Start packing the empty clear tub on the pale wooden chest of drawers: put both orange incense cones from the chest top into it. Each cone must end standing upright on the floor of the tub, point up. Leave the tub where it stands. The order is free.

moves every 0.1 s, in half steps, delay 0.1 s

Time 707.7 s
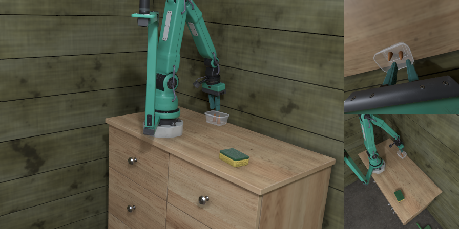C515 R558618715516598512438500579035

R500398500500500500540
R500418500500500500540
R500440500500500500532
R500464500
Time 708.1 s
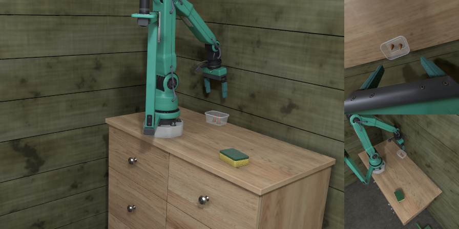C515 R558602715516598512438500579108

R500482500
hold
hold
hold
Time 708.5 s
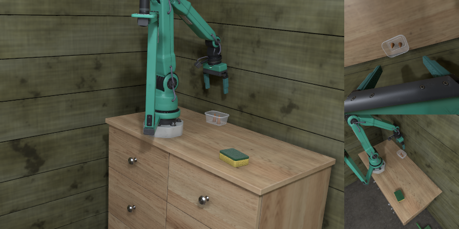C515 R558598715516598512438500579110

hold
hold
hold
hold
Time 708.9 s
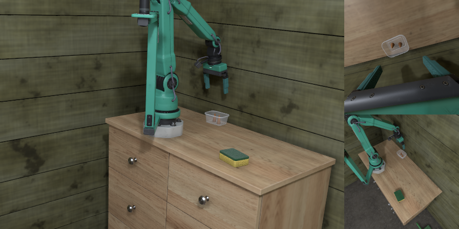C515 R558598715516598512438500579110

hold
hold
hold
hold
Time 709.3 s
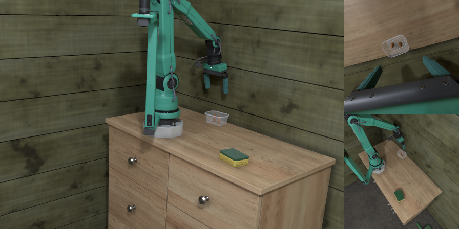C515 R558598715516598512438500579110

done
